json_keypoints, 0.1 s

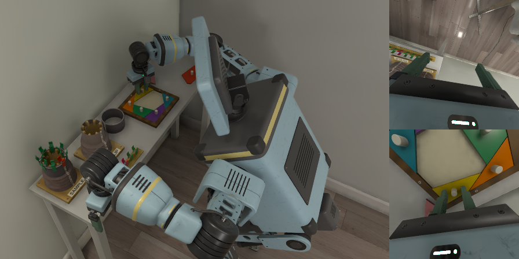R 628 -210 28, 0 0 -100, 48 88 0, 32. L 370 470 281, 0 0 -100, 0 100 0, 110. Base. Camera 5 883 1267, 20 -61 -77, -93 -37 5
{"right": {"points": [628.9, -209.2, 148.2, 615.8, -232.6, 28.3, 640.8, -186.7, 28.1]}, "left": {"points": [370.0, 470.2, 401.4, 370.1, 535.2, 281.4, 370.1, 405.2, 281.5]}, "base": [0.0, 0.0, 0.000]}

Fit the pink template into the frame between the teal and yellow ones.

{"right": {"points": [628.8, -209.4, 159.2, 615.8, -232.6, 39.3, 640.8, -186.7, 39.1]}, "base": [-0.1, -0.2, 0.000]}
